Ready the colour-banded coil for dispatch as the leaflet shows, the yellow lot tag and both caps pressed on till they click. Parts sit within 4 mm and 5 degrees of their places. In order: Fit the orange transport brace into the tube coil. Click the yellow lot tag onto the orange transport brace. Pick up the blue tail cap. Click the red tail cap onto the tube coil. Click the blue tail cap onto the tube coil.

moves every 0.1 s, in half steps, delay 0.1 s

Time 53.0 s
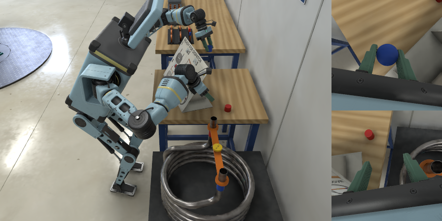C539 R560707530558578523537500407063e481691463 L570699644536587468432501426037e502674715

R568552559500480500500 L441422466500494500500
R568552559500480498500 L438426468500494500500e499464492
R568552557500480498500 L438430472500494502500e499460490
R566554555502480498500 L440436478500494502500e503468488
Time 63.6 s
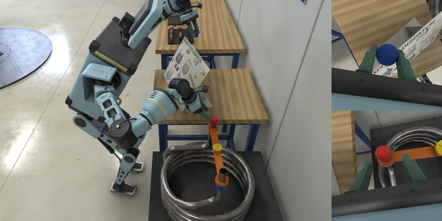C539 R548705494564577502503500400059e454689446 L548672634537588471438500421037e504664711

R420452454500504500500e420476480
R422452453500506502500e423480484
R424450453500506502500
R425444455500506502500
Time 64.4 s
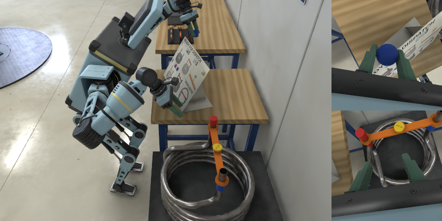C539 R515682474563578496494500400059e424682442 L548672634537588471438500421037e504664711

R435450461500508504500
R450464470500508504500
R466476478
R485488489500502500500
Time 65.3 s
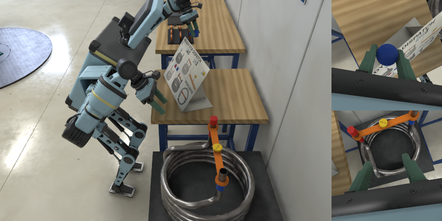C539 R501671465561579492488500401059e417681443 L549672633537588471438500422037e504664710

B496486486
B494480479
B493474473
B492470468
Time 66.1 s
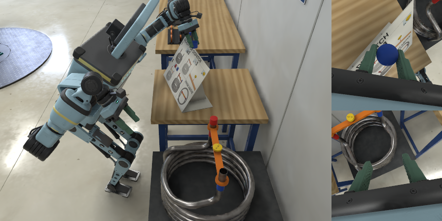C539 R468671434559579482472500404059e381681425 L542672592532588465426500433037e510664676

B493474473
B494480478
B496487485
B498493493
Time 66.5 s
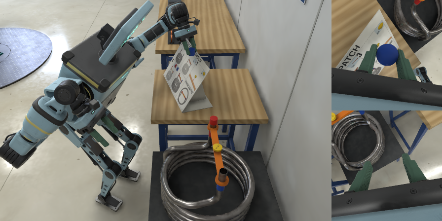C539 R452672422558579478465500406059e366681420 L536672575530588463422500438037e511664661

L503502503498500501500 B501496498
B506494498
B511488495
B516481493
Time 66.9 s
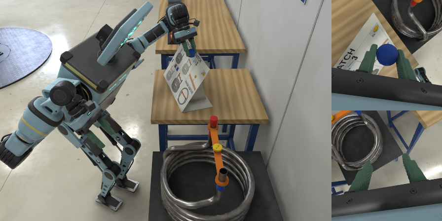C539 R452671418557579477464499407059e365681417 L538672570529588462421500439037e513664657

B520475491
B523470489
B525467487
B527465487
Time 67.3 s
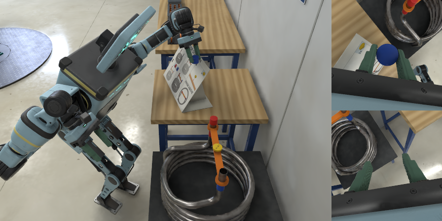C539 R451671402557579476461500408059e364681403 L541672551528588461419500441037e519664638

B528465487
B528465487
B527466487
B526468488
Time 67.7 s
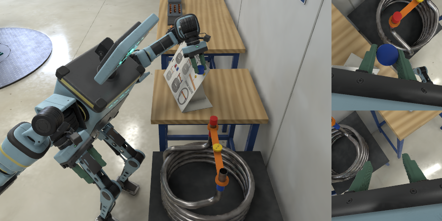C539 R448671381556579474458500409059e362681386 L545672527526588460417500444037e526664614

B523472489
B519476491
B515482493
B510488495
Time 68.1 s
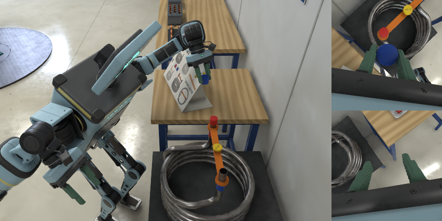C539 R446672366555579472455500411059e360681374 L547672509525588460415500447037e531664597

B505494498
hold
hold
hold
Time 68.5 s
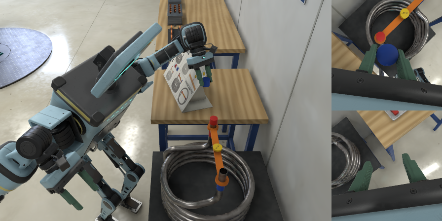C539 R446671365555579472455500411059e360681372 L547672507525588459415500447037e531664595

hold
L500502496
L502508479500502500500
L504516459
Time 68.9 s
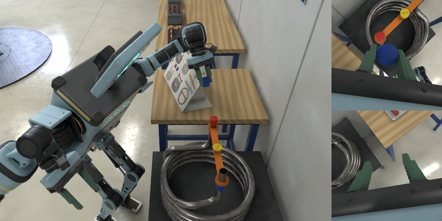C539 R446671365555579472455500411059e360681372 L547673505525588459415500447037e532664594

L504526435500504500500
L504534415500506500500
L505538408500508500500
L505540408499508498500
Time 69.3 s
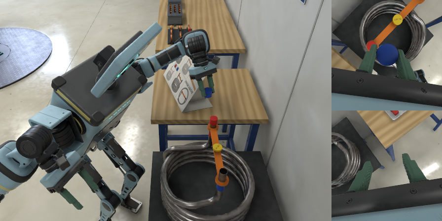C539 R446671365555579472455500411059e360681372 L549681486522588459412500452037e538663581

L505542408497506499500e520500432
L505544408497506499500e517500429
L505542408499508498500e515504425
L506540405499508498500e513506420
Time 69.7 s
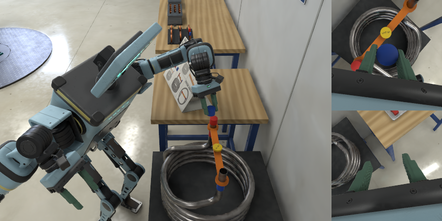C539 R446671365555579472455500411059e360681372 L550689469521588457410500456037e542663565

L505538404498506501500
L505536404498506501500
L506536405499506498500
L504534406499506498500
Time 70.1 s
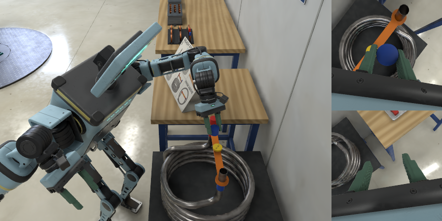C539 R446671365555579472455500411059e359681372 L551697448519588456408500460037e543666547

L506536410499508498500
L508540420499508498500
L509534441
L506526464498504501500
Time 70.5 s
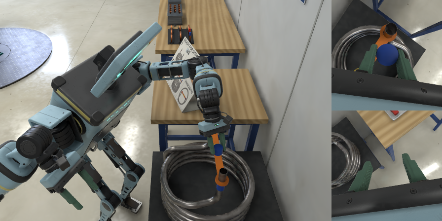C539 R446672365555579472455500411059e359681372 L553705431517588456406500465037e541670531

L503512483
hold
hold
hold
hold
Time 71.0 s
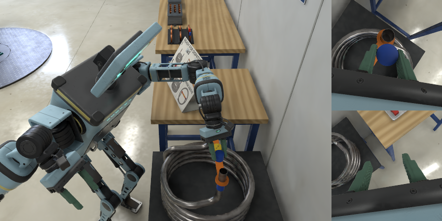C539 R446671365555579472455500411059e359681372 L553707429516588455406500466037e541671529

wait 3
L509506481
L515514460
L516520451
L514520459
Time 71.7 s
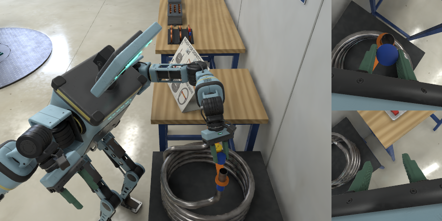C539 R446671365555579472455500411059e359681372 L555709423516588455406499466037e539673522

L509520476
L503520492
L500518500
L500516500
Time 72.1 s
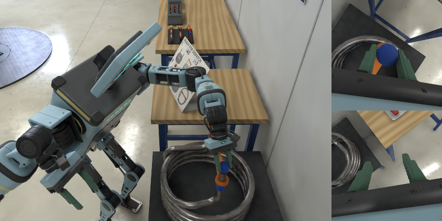C539 R446671365555579472455500411059e359681372 L557713419516588455406500466037e538675519

L500516500
L500516500
L501512502502500499500
hold
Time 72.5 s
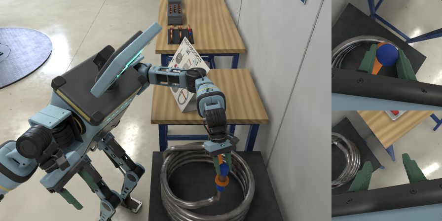C539 R446672365555579472455500411059e359681372 L557716419516588454406499466037e538677520

hold
L501508502
L501516502
L501522502
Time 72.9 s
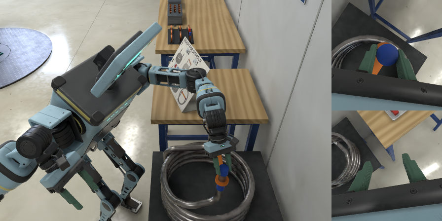C539 R446671365555579472455500411059e359681372 L557717419516588455406500466037e538677519

L501522502
L501518502
L501514502
L501514502
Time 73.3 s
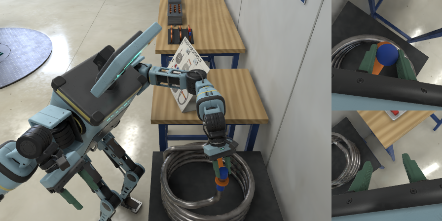C539 R446671365555579472455500411059e359681372 L557721419516588455406500466037e539679520

L501518502
L501520502
L499520503
L501522502
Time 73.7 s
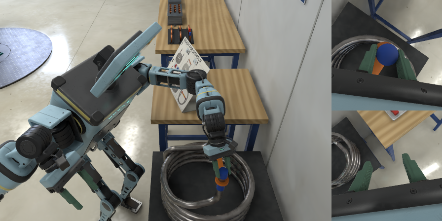C539 R446671365555579472455500411059e359681372 L557721418517587454406500466037e539679520

L501520502e499502498
L501514502e498498496
L501508502e498498496
L499502503e498496496
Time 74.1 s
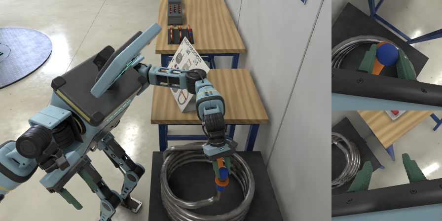C539 R446671365555579472455500411059e360681372 L557721418517587454406500466037e539678520

L499496503
hold
hold
L501498502
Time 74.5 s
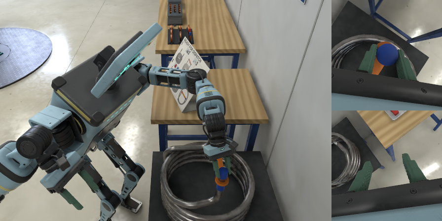C539 R446671365555579472455500411059e360681372 L557721419516588455406500466037e539678520

L501500502500500500522
hold
hold
hold
L498496501
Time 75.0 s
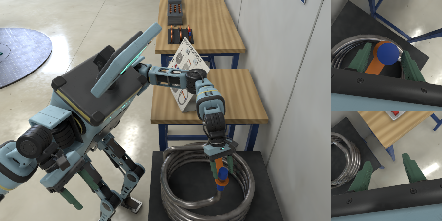C539 R446671365555579472455500411059e360681372 L557721419516588455406500466059e539678520

L496482506
L495462513
L495446522500498500500
L492436532
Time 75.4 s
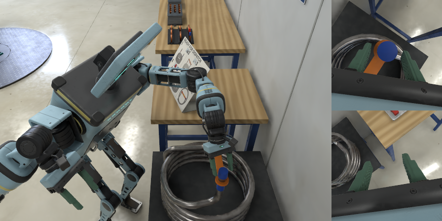C539 R446671365555579472455500411059e360681372 L556715421517588455406500466059e539674523

L490432546501498502500
L490428557501496502500
L490426561500496500500
L489426559500496500500
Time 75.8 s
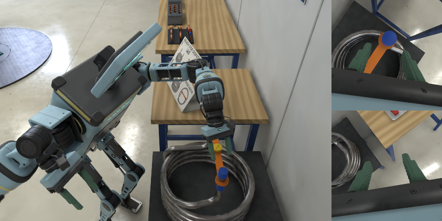C539 R446671365555579472455500411059e360681372 L554700431517588455407500463059e541667533

L490432557500494500500
L492438552
L494452540503498501500
L494466527503498501500
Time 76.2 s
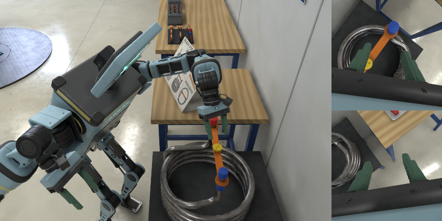C539 R446671365555579472455500411059e360681372 L552686443519587455408500461059e541661542

L497484512
hold
hold
hold
hold
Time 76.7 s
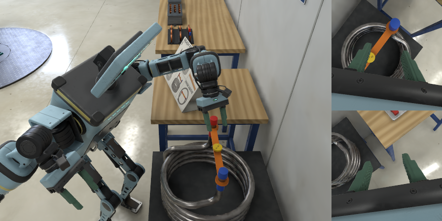C539 R446671365555579472455500411059e360681372 L551683446519588456408500460059e541660543

L500502500
hold
hold
hold
hold
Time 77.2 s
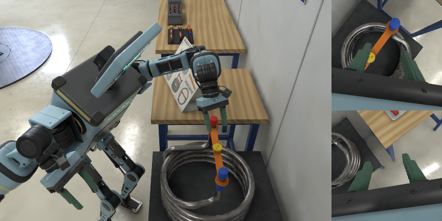C539 R446671365555579472455500411059e360681372 L551683446519588456408500460059e541660543

hold
hold
hold
hold
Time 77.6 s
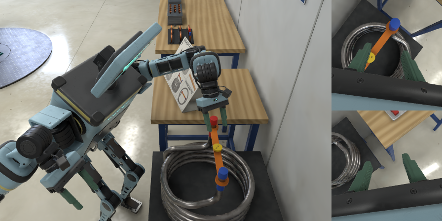C539 R446671365555579472455500411059e360681372 L551683446519588456408500460059e541660543

hold
